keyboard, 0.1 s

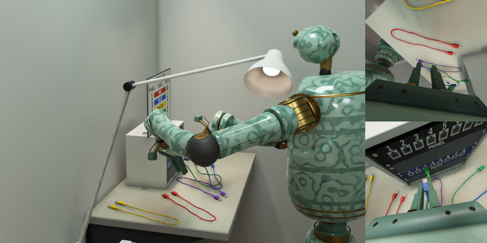R 31 591 1783, -60 75 29, 42 -1 91, 13. L -2 568 1564, 38 89 28, -60 1 80, 25. Base. Camera 1534, 0 24 97, 100 0 0

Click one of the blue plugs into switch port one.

R> a8 f6 s5 q2 x13
